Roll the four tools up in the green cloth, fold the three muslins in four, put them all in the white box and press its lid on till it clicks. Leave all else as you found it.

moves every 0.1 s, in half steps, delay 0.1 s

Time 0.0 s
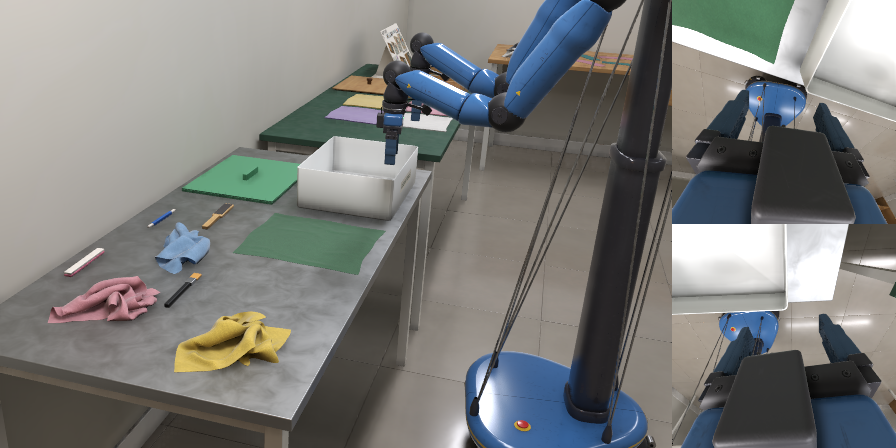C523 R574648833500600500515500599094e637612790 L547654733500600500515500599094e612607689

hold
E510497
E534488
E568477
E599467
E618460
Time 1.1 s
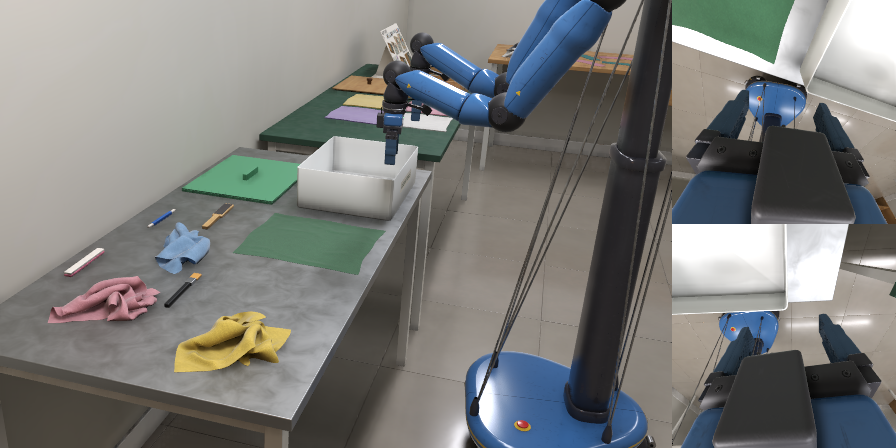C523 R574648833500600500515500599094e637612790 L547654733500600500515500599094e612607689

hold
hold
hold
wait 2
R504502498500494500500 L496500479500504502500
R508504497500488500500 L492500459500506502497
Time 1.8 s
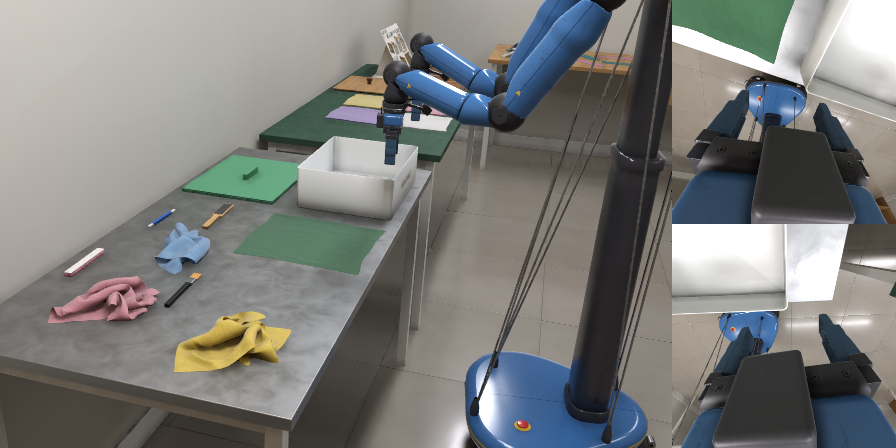C523 R574648833500600500514500599094e637612790 L547654733500600500515500599094e612607689

R513504493500484500500 L492498445502508502500
R515504492500480500500 L493498435502510504495
R515504492500478500500 L492500425500512504500
R517506494500476500500 L493500417500514504500
R519508494500474500500 L491500411500516504500
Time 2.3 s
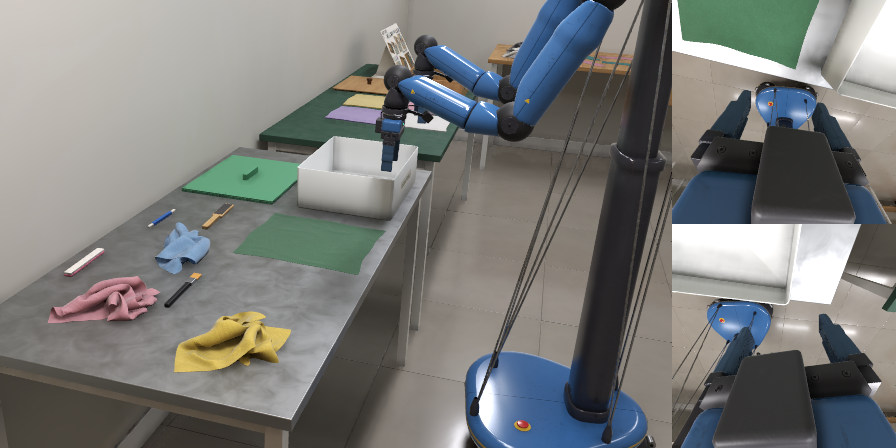C523 R577650832500600500496500600094e640614788 L544654715497600501525500597089e616611681

R519508492500472500500 L492500407500516504496
R519508490500472500500 L492498403500516504500
R521508490500470500500 L495498399497516506500
R521508490500470500500 L497500399497516506500
R521508490500470500500 L499500399498516504497
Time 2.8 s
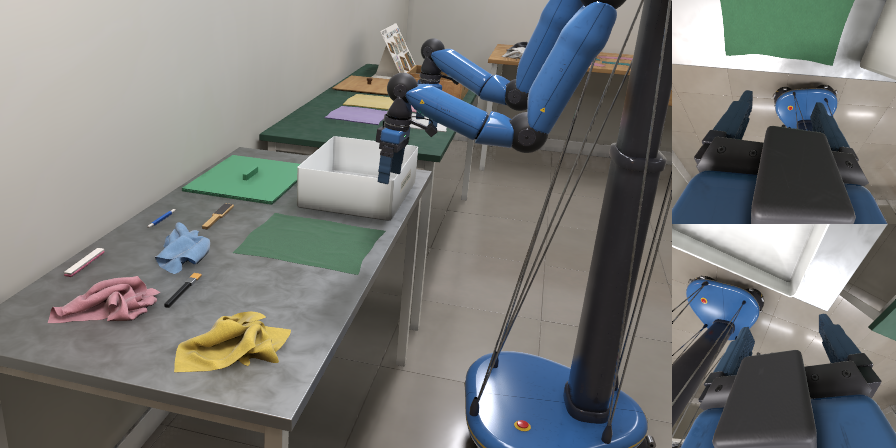C523 R583652830500600500469500595094e645616785 L542653688492600502540501592085e622615671

R519508492500470500500 L498498401498516504500
R519506492500472500500 L500498405498516504500
R519506492500472500500 L503500412498514502500
R517506494500474500500 L505498416498514502496
R517506494500476498500 L509496418496514502500
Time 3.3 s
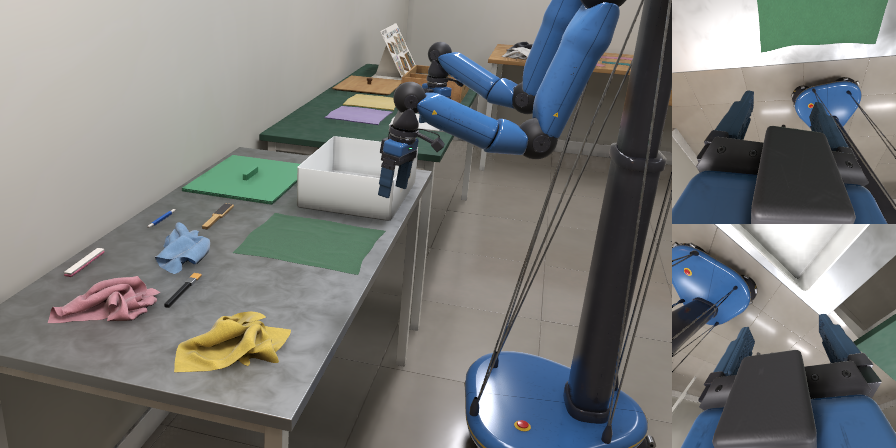C523 R588654827500600500443500582094e650617782 L543653662490599502553503585078e626616663

R517504492500474500500 L515496417494514501500
R519504492500472500500 L521494414494514501500
R519506492500472500500 L528492410494514501495
R519504492500472500500 L534492407494516501500
R519504492500472500500 L538490403494516501500
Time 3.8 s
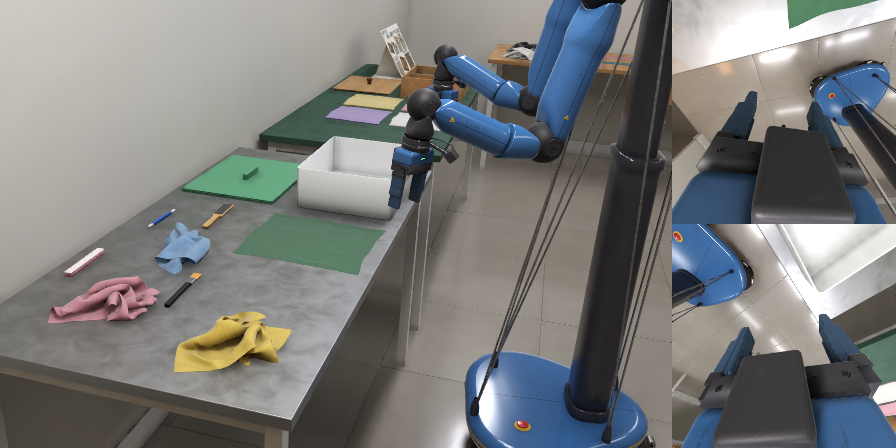C523 R593656825500600500424500565094e654618779 L548652638488599499565508576073e629617658

R519504492500470500500 L542488404492514501500
R519504492500470500500 L544488404492514503496
R519504492500472500500 L544488406492516503500
R517504494500474500500 L544488410492516501500
R517504494500474500500 L543488414492514501500
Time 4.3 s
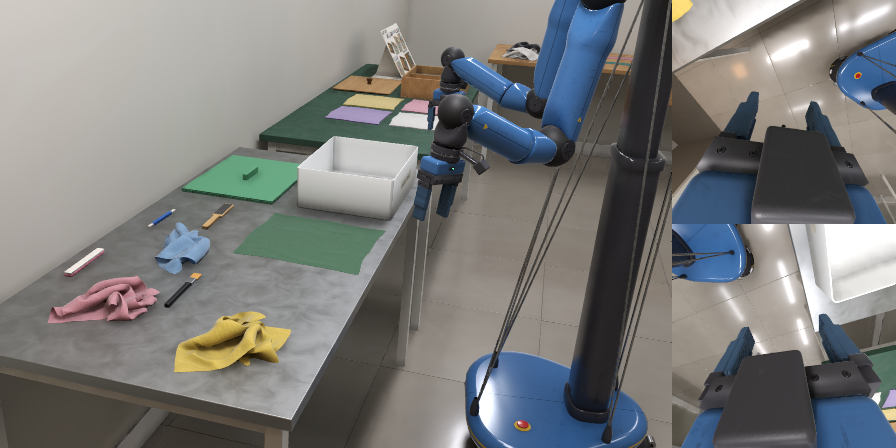C523 R598657823500600500409500541094e659619776 L561648611486599495575514564069e633617653

R515504494500476500500 L543488420492512501495
R513504495500478500500 L540488428492510501500
R513502495500480500500 L535490435494510501500
R513502495500484500500 L530492447494508501500
R508502497500488500500 L525492456494506501496
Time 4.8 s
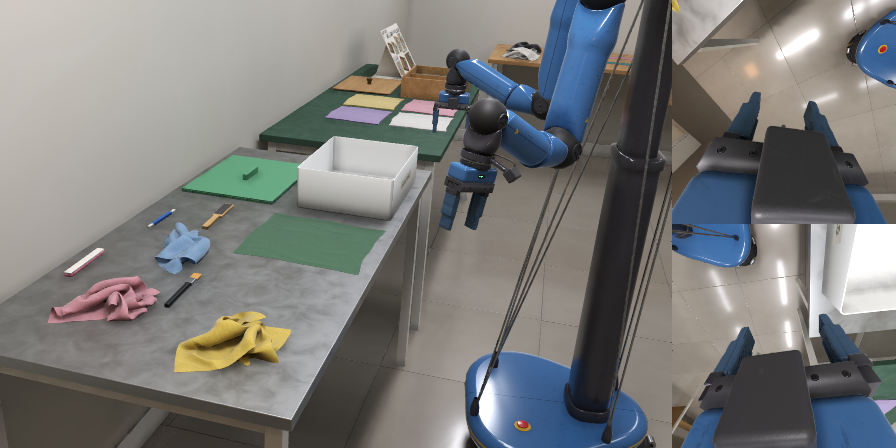C523 R602658821500600500402500521094e662619773 L572646591483598491582519555064e635617649

R504502498500492500500 L517494470
R504500498500494500500 L510496481498502500500
L505498490
hold
hold
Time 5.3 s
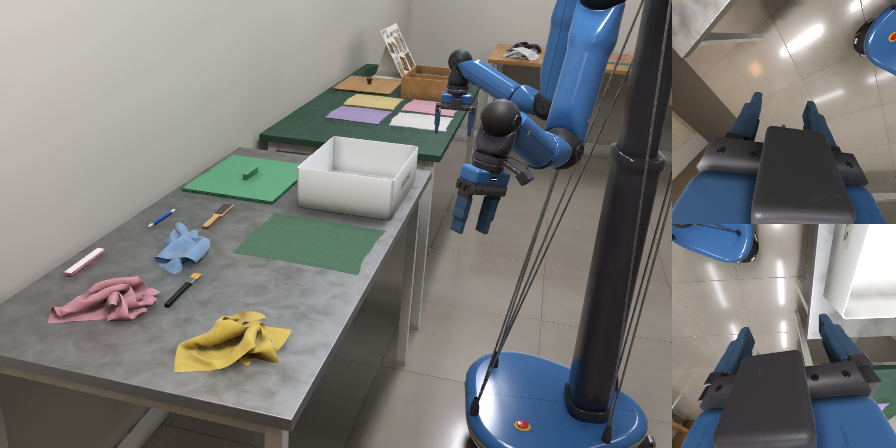C523 R603658821500600500401500515094e664619772 L575645585482598489583521552060e635617646

hold
R500500500 B502504496
B506511489
B511518481
B515525474
B520532467
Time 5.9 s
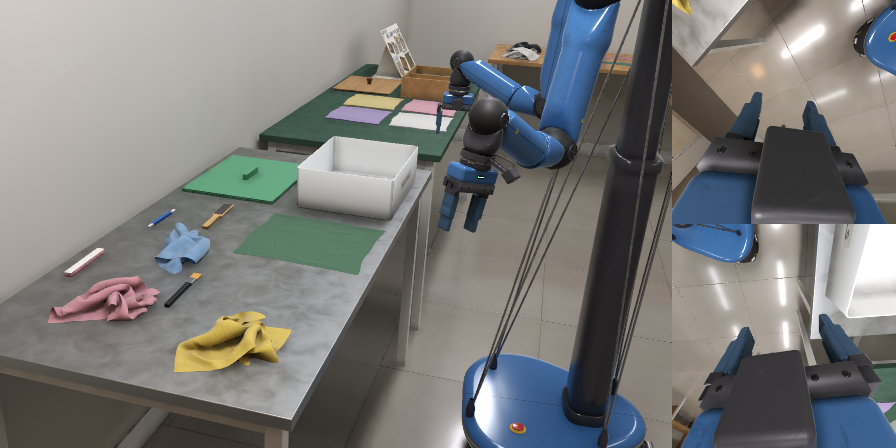C523 R605658820499600499402499519094e662619769 L566644585482598490585521548060e630617644

L494504496 B524538461
B527542455
B530547449
B533551445
B535553443
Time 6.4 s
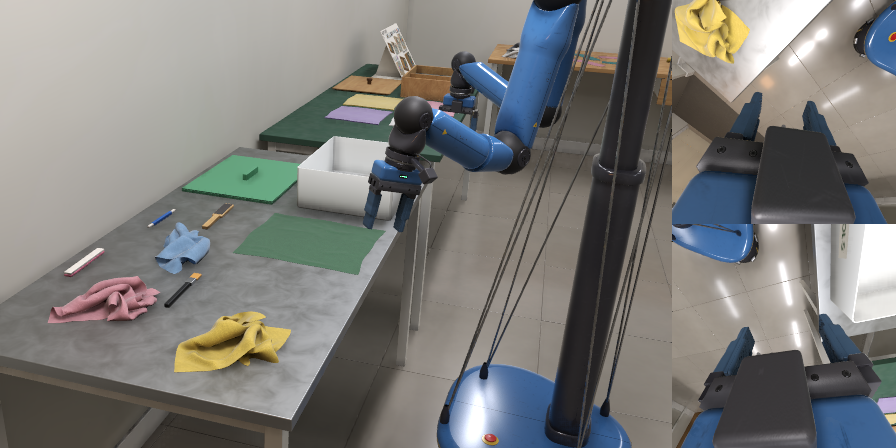C523 R604658810499600500406500535094e654619752 L527644585480598493592521533060e602617634

B536555440
B537557438
B538558438
B537557439
B536555441
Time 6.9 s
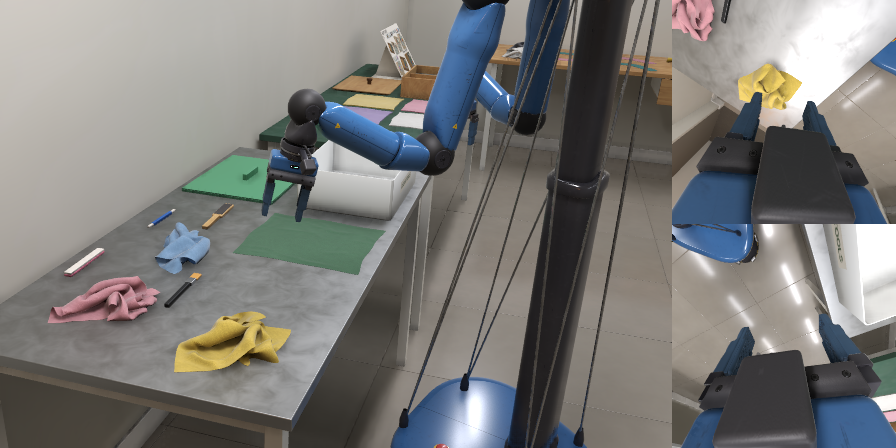C523 R602658798499600500417500556094e637619730 L474645598479598498597521511060e559617627

B534552444
B532550446
B529545451
B526540457
B522535463
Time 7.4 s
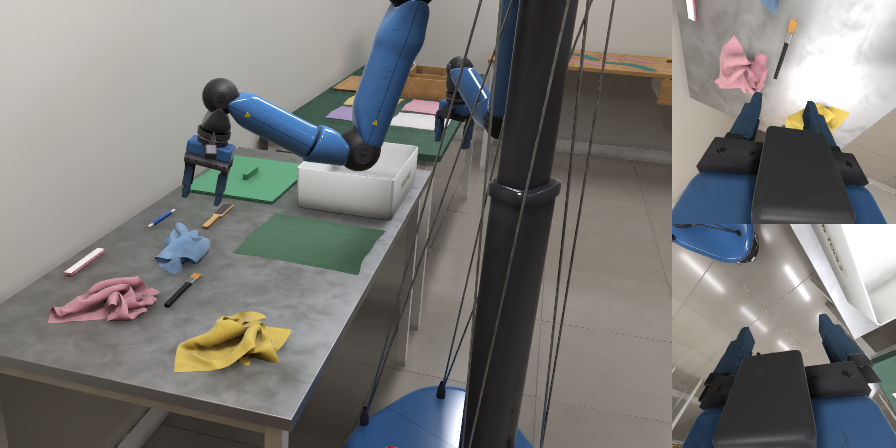C523 R598658789500600500431500572094e618619715 L431645619480598502597520490060e520617631

B518530469
R506500501500500500500 B513523476
B509515484
B505508491
hold
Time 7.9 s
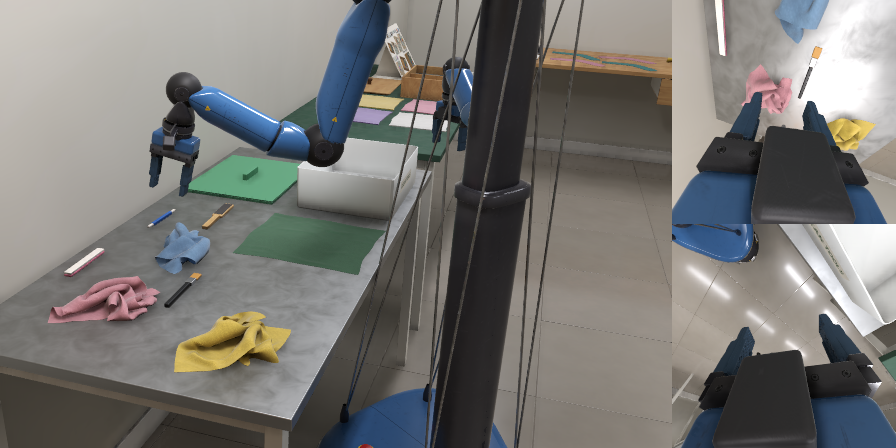C523 R595658785500600500438500578094e607619708 L413645631480598504596520481060e500617635

hold
hold
hold
hold
hold
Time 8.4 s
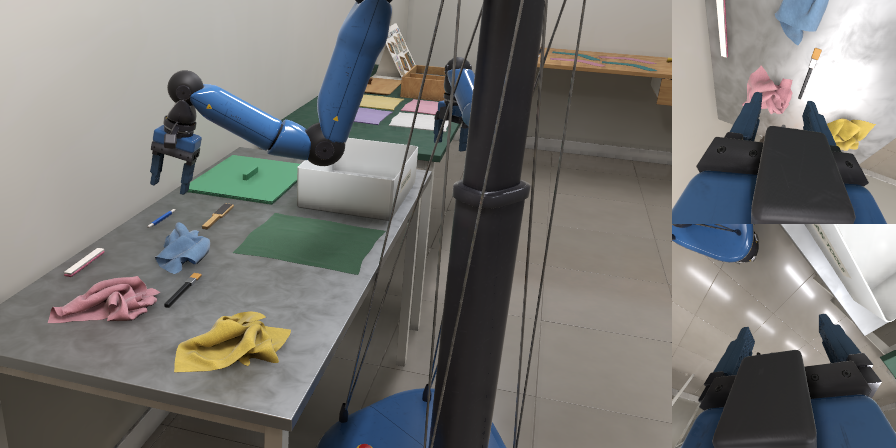C523 R596658785500600500438500579094e606619708 L414644632480598504596521481060e499617636

hold
hold
hold
E503501
E519506
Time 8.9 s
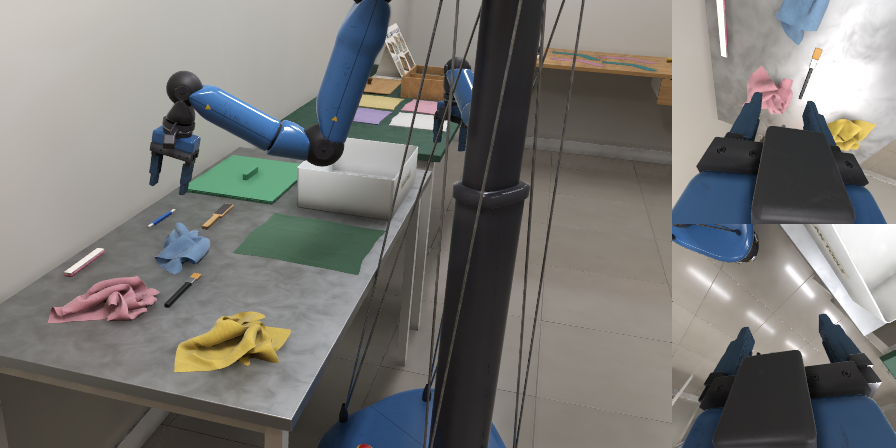C523 R596658785500600500438500578094e606619708 L413645632480598504596521481060e499617636

E546513
E570520
E577522
E560517
hold
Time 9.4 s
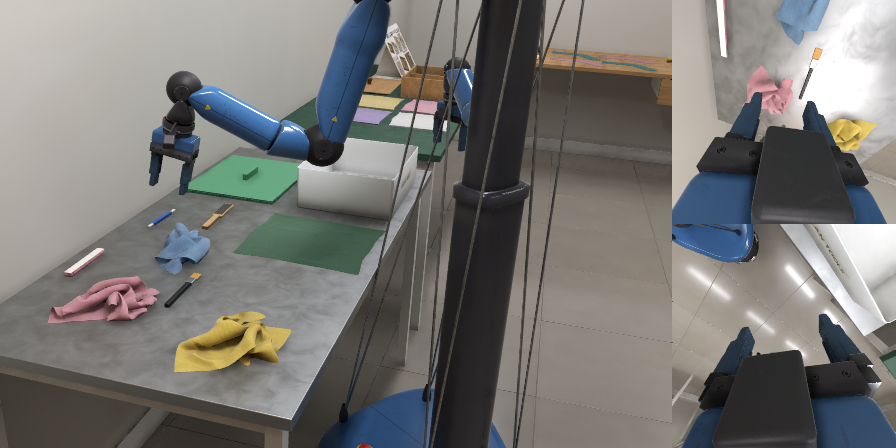C523 R595658785500600500438500578094e606619708 L413645632480598504596521481060e499617636

hold
hold
hold
hold
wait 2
R500504500 L500504500
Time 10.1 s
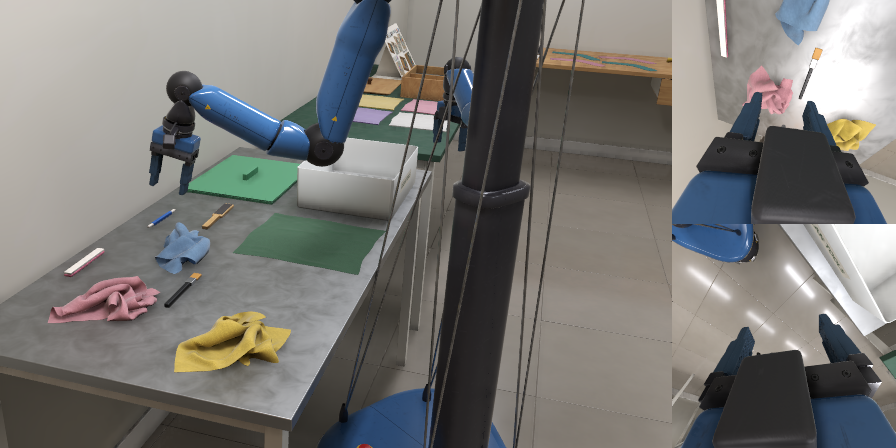C523 R596658785500600500438500578094e606619708 L413645632480598504596521481060e499617636

R500512500e500514500 L500512500e500514500
R500526500e500528500 L500526500e500528500
R500536500e500538500 L500536500e500538500
R500546500e499540498 L500546500e502540499
R500550500e501540498 L500550500e504542501
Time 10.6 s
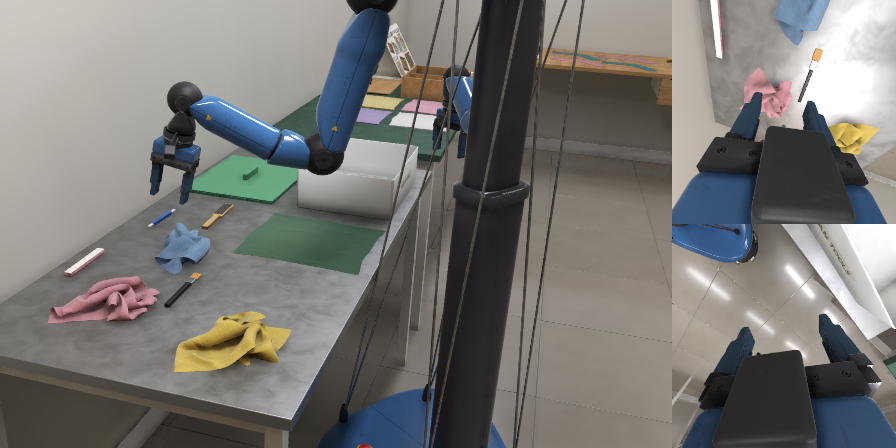C523 R596665785500600500438500578094e606625708 L413652632480598504596521481060e499622636

R500544500e499540498 L500544500e502540499
R500538500e500540500 L500538500e500540500
R500538500e500540500 L500538500e500540500
R500538500e500540500 L500538500e500540500
R500538500e500540500 L500538500e500540500
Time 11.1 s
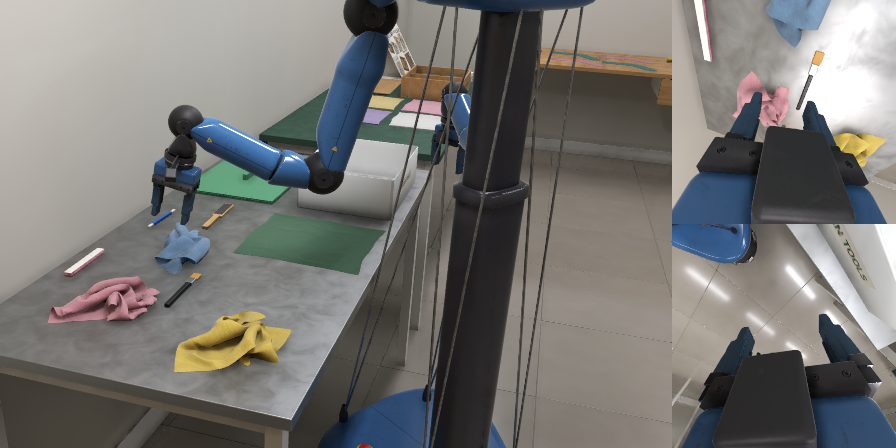C523 R596677785500600500438500578094e606636708 L413664632480598504596521481060e500633636

R500538500e500540500 L500538500e500540500
R500540500e500540500 L500540500e500540500
R502540499e500540500 L500540500e500540500
R502540499e500540500 L502538499e500540500
R500538500e500540500 L502536499e500540500
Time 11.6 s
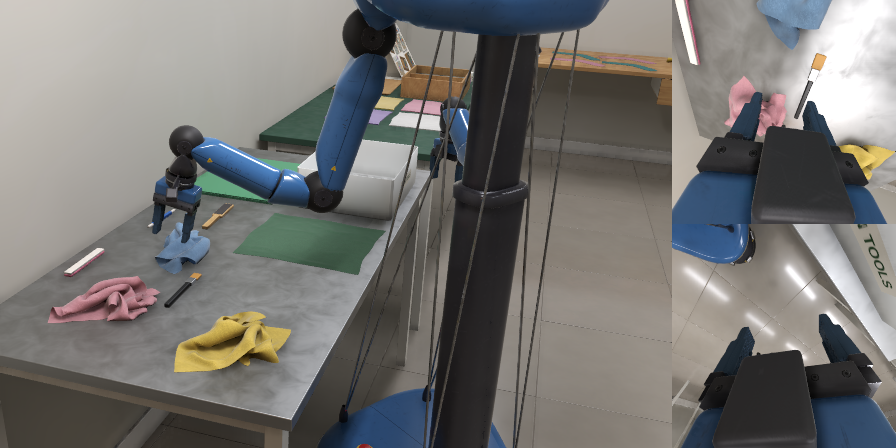C523 R596689785500600500438500578094e606647708 L413675632480598504596521481060e500644636

R500534500e501540502 L500534500e498540501
R500524500e499538504 L500526500e496536499
R500512500e499522502 L500512500e496522499
R500502500
hold
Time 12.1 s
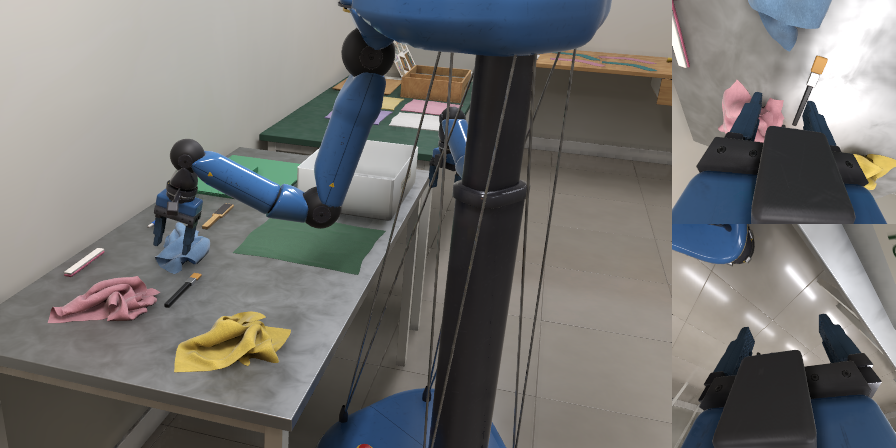C523 R596695785500600500438500578094e606657708 L413682632480598504596521481060e499654636

hold
hold
R502502499 L499500517
R504502499 L500502535499500498500
R506502498 L500502550499502496500
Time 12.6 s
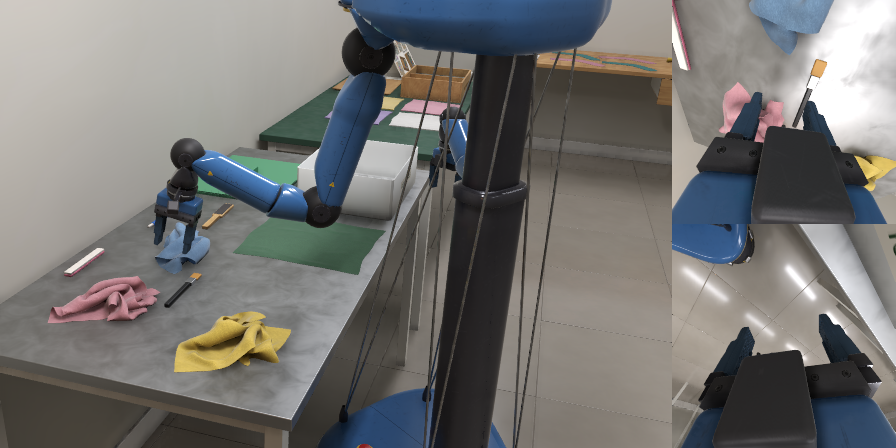C523 R596695785500600500438500578094e606657708 L413682635480598504596521481060e499654636

R508500498 L501500560
R508500498 L502502570501502496500
R510502497 L501502577
R510502497 L501502581499500496500
R510502497 L502502587499502496500
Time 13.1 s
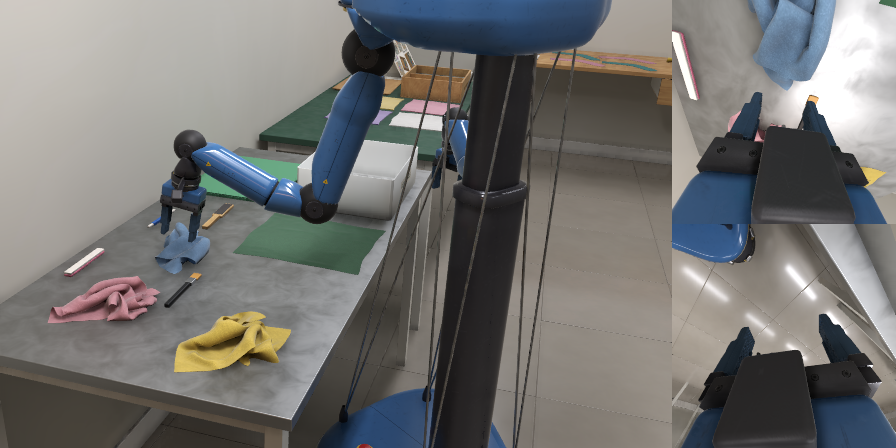C523 R598696784500600500438500579094e606657707 L413682653483599504596517480060e497653640

R510502497 L504504593501502496500
R510500497 L506504592500502494500
R510500497 L506504592500502494500
R512502497 L506504592501502496500
R512502497 L507504590499502496500
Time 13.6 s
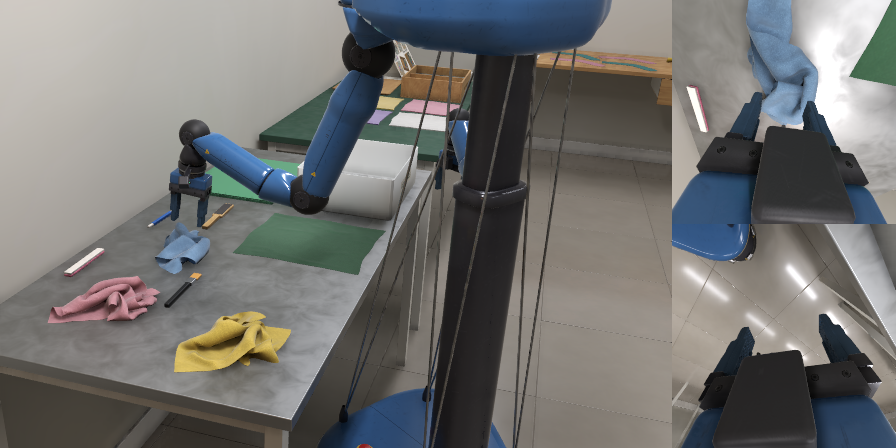C523 R601696783500600500438500578094e606657706 L414683679489599503597512478060e492651649

R510502497 L509504587499502496497
R510502497 L512506584501502496500
R509502495 L511506582501500496500
R509502495 L512510586501500496500
R510502497 L516516591501502496500
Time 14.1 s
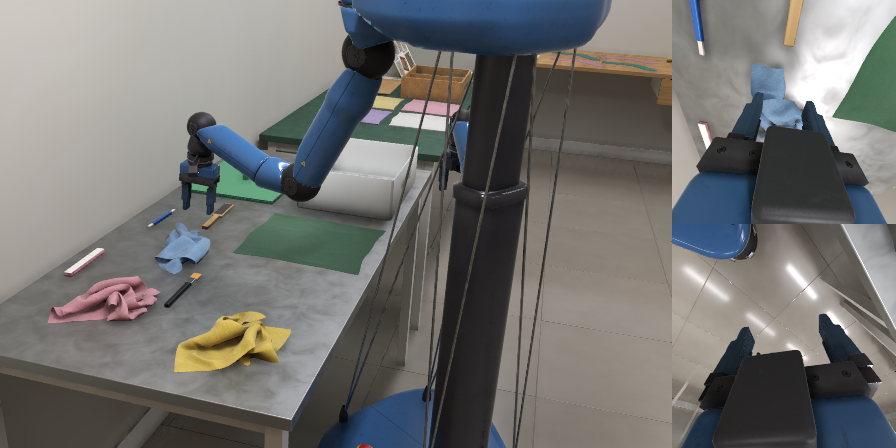C523 R603696783500600500438500579094e607657705 L417685700492600502597508477057e487647659

R510502497 L519522594498502494500
R510502497 L520524596498502494500
R510502497 L518524593501502496500
R510502497 L517524587501500496500
R508502498 L515522575499500496500
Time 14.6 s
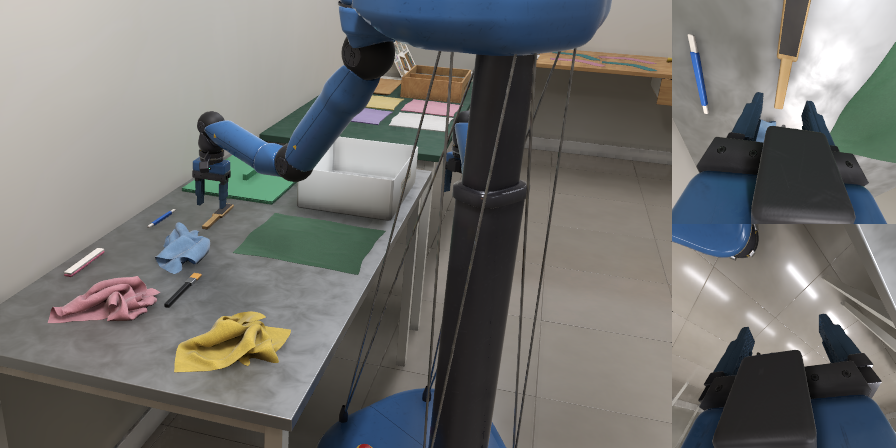C523 R606697782500600500438500578094e607657704 L422692729498600500597502475057e482639673

R508502498 L513520565499502498497
L510514547502502499497
R504500499 L506508527502500499497
L503504512500500500497
L501500504500500500500
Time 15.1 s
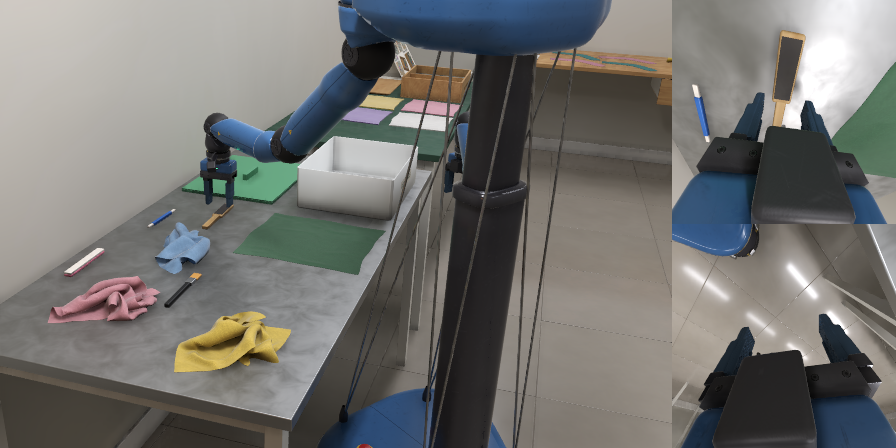C523 R608698781500600500438500578094e607657703 L424696743500600500597500475054e479631684

hold
hold
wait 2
L498516499500500500497
L498530499502500499494
L498532501
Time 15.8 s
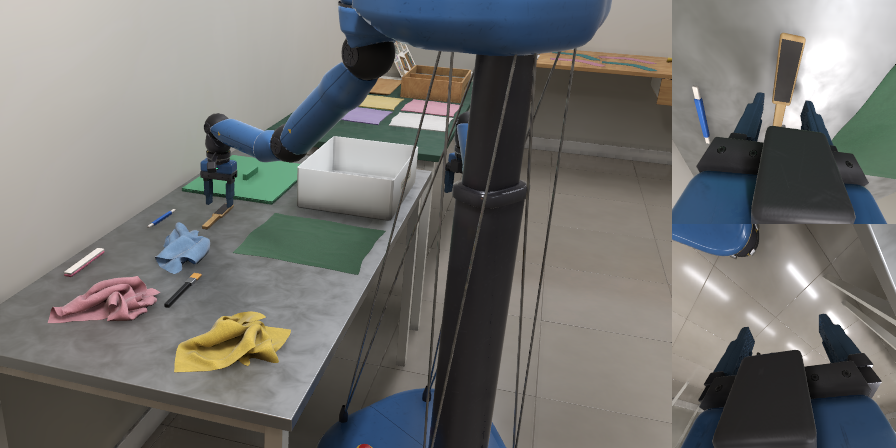C523 R608698781500600500438500578094e607657703 L424698743500600500597500475054e478630685

L498528501
L498516501
hold
hold
hold
hold
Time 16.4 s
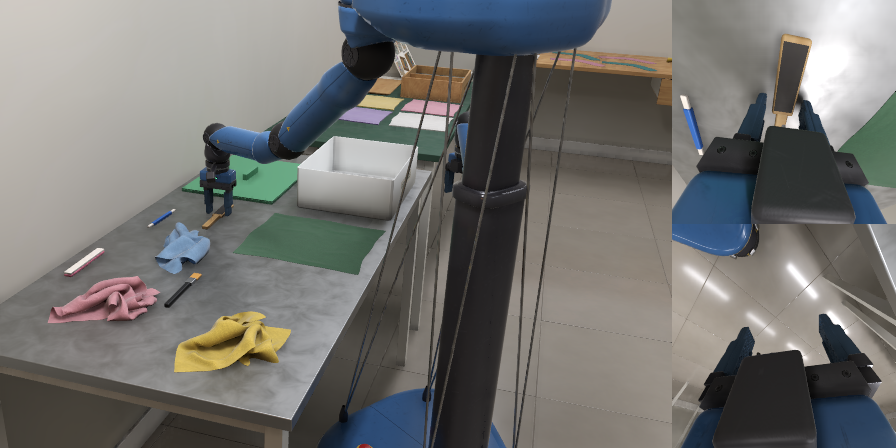C523 R608698781500600500438500578094e607657703 L424704743500600501597500475048e477629685

hold
L500502500
hold
L500502500
L500504500
L500504500
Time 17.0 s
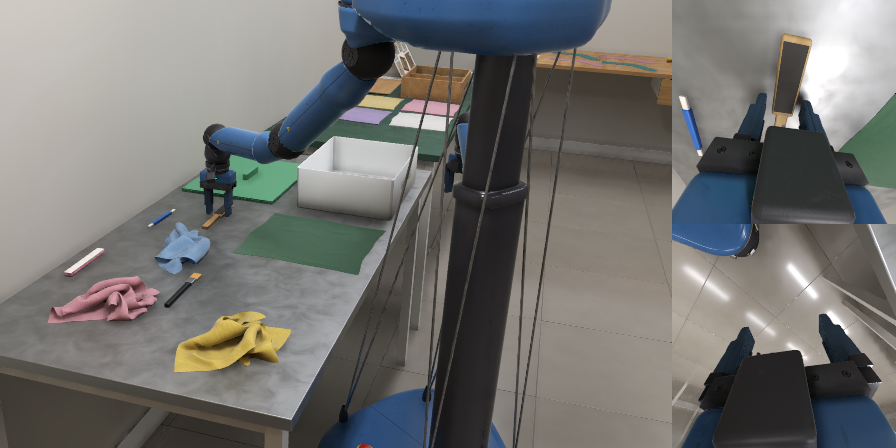C523 R608698781500600500438500578094e607657703 L424704743500600501597500475048e477629685

L500504500498498499500
L500506500
L500506500500500500500
L502506499
L500500500
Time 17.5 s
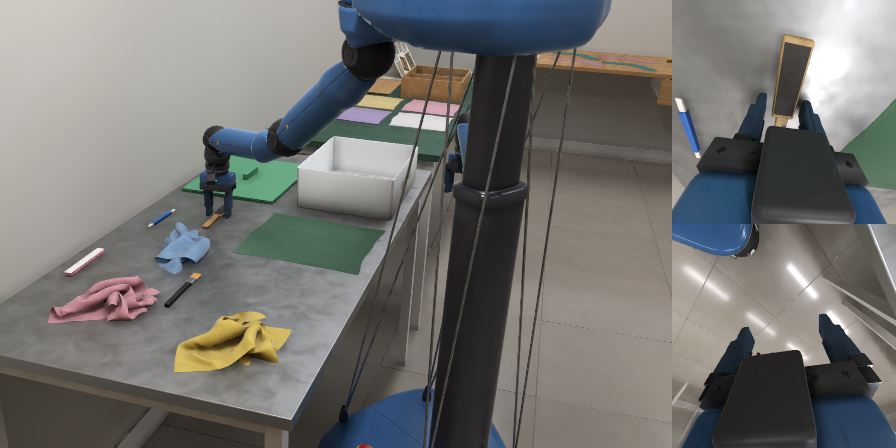C523 R608698781500600500438500578094e607657703 L424706743500600500597500476048e476628686

hold
hold
hold
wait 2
L501498498500500500496
hold
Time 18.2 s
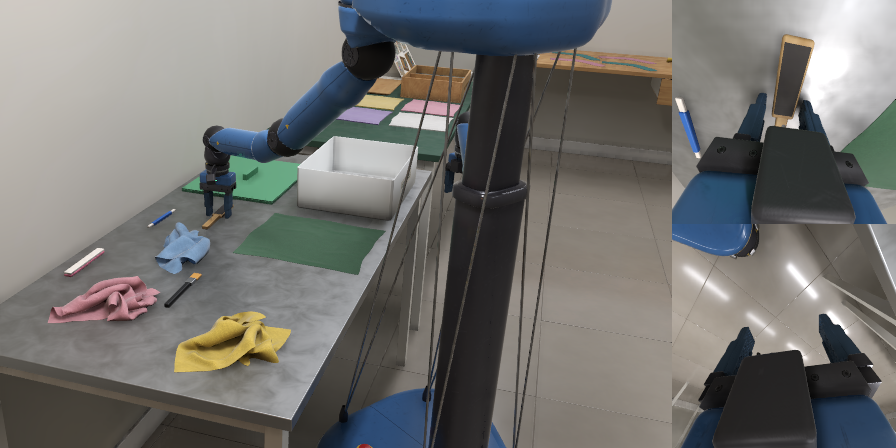C523 R608698781500600500438500578094e607657703 L424706743500600500597500476048e476628686

hold
L500498500
L500498500501500502485
hold
hold
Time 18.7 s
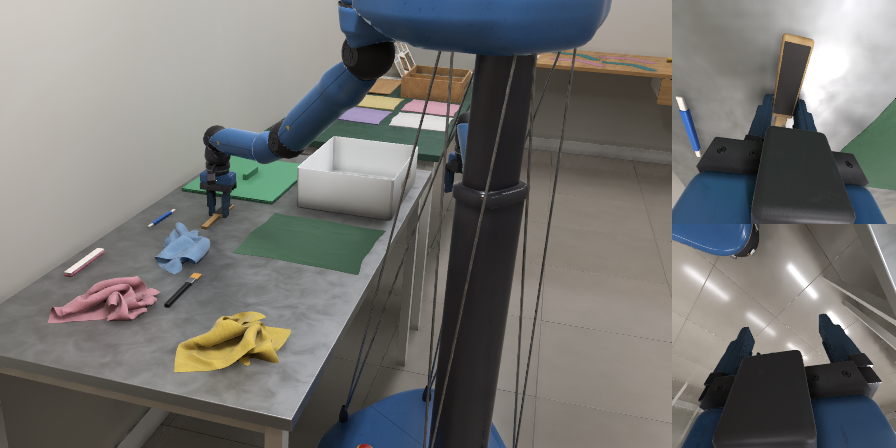C523 R608698781500600500438500578094e607657703 L424705743500600500597500476032e477629686

hold
L500500500500502500490
L500500500500502500490
L500500500500500500490
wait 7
L505486496
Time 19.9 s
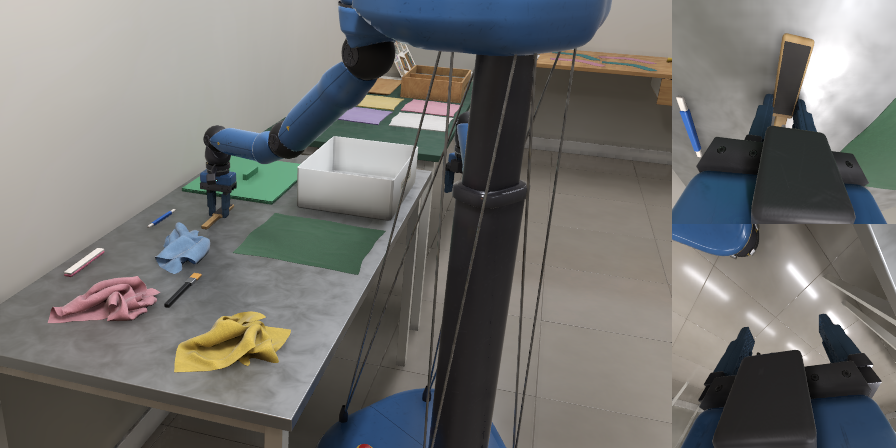C523 R608698781500600500438500578094e607657703 L424705743500600500597500475031e477629686

L509472495
L515470494499500498500
L518472491
L525484486
L532492482
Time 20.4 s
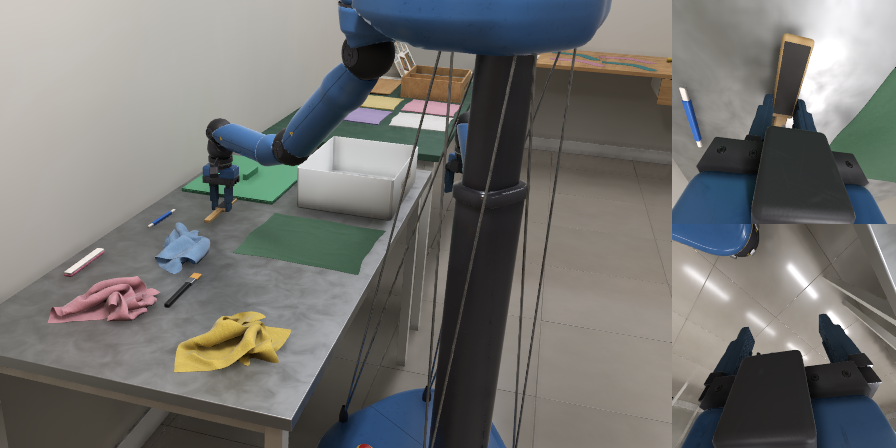C523 R608698781500600500438500578094e607657703 L427699741500600500597500475031e481633683

L543498477
L550498471
L558498464
L564498463500502500500
L568498462
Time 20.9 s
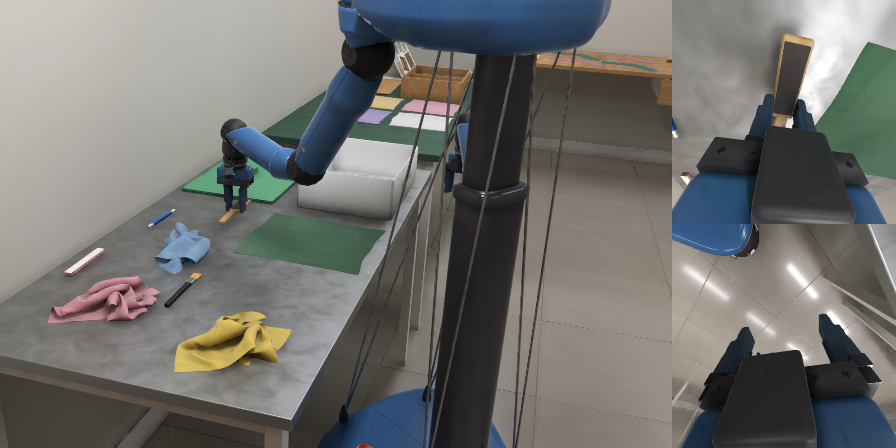C523 R608698781500600500438500578094e607657703 L439698734500600500597500475031e491643674

L569498459
L571500457
L571500459498502499500
L566500462
L560500464500502500500
